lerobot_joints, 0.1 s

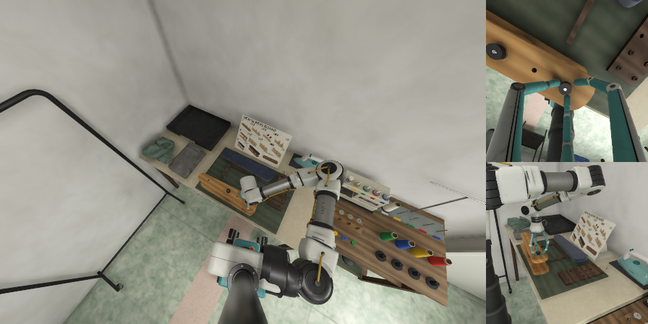R joints 93 15 -120 129 74 -66 -137, 344 53 933, 0 -1 -100, -28 -96 1, 34, tips 0 -23 200, 21 11 199, -20 12 199. Torso joints 483. Base. Camera 42 11 1991, 48 12 -87, 23 -97 0
{"j1.pos": 93.5, "j2.pos": 14.7, "j3.pos": -119.7, "j4.pos": 128.8, "j5.pos": 73.9, "j6.pos": -66.2, "j7.pos": -137.1, "grip.pos": 20, "thumb_x.pos": 0.0, "thumb_y.pos": -23.2, "thumb_z.pos": 199.7, "index_x.pos": 20.7, "index_y.pos": 11.4, "index_z.pos": 199.3, "middle_x.pos": -20.2, "middle_y.pos": 12.0, "middle_z.pos": 199.3, "t1.pos": 483.1, "forward.pos": 0.0, "left.pos": 0.0, "turn_left.pos": 0.0}

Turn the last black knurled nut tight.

{"j1.pos": 93.7, "j2.pos": 14.6, "j3.pos": -119.9, "j4.pos": 128.8, "j5.pos": 74.0, "j6.pos": -66.0, "j7.pos": -139.4, "grip.pos": 19, "thumb_x.pos": 0.0, "thumb_y.pos": -23.4, "thumb_z.pos": 199.0, "index_x.pos": 20.8, "index_y.pos": 11.6, "index_z.pos": 199.2, "middle_x.pos": -20.4, "middle_y.pos": 11.9, "middle_z.pos": 199.3, "t1.pos": 483.1, "forward.pos": 0.0, "left.pos": 0.0, "turn_left.pos": 0.0}
